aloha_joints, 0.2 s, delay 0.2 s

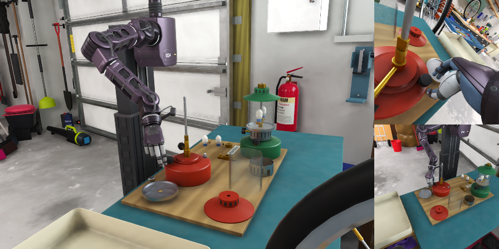R joints 28 85 -73 95 23 -40 115, 371 -518 908, 11 7 -99, 54 -84 0, 34, tips 13 16 104, 20 62 105, 5 63 105, -8 34 55, -18 33 50. Torso joints 802. Base. Camera 862 -1260 1281, -45 85 -28, 89 46 -4
[0.487, 1.482, -1.270, 1.650, 0.410, -0.701, 2.006, 0.42, 0.013, 0.016, 0.104, 0.020, 0.062, 0.105, 0.005, 0.063, 0.105, -0.008, 0.034, 0.055, -0.018, 0.033, 0.050, 0.802, 0.000, 0.000, 0.000]

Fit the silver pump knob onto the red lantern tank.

[0.360, 1.484, -1.279, 1.596, 0.182, -0.632, 2.541, 0.41, 0.013, 0.016, 0.104, 0.020, 0.062, 0.105, 0.005, 0.062, 0.105, -0.008, 0.034, 0.056, -0.017, 0.033, 0.050, 0.802, 0.000, 0.000, 0.000]
